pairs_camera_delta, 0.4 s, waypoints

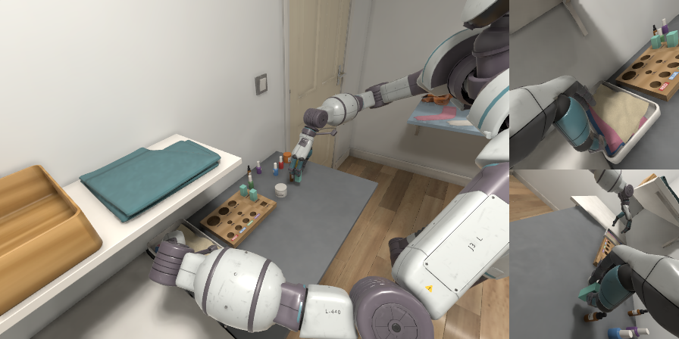R 208 7 1112, -5 80 60, -61 45 -65, 19, tips 21 37 153, 30 76 154, 6 77 154. L -233 294 777, -1 71 70, 52 61 -60, 74, tips 21 -10 153, 30 -105 155, 5 -105 154. Base. Camera 755, -9 -82 -57

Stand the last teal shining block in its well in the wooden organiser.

R: position x=-116 y=+46 z=-82 rotation rx=+0.1 ry=+1.7 rz=+0.7 grip=-15 thumb thumb_x=+2 thumb_y=+4 thumb_z=-1 index index_x=+0 index_y=-3 index_z=-1 middle middle_x=+0 middle_y=-1 middle_z=+0 | L: position x=+0 y=+0 z=+0 grip=+1 thumb thumb_x=+0 thumb_y=+0 thumb_z=+0 index index_x=+0 index_y=+0 index_z=+0 middle middle_x=+0 middle_y=+0 middle_z=+0 | base forward=+0 left=+0 turn_left=+0.0
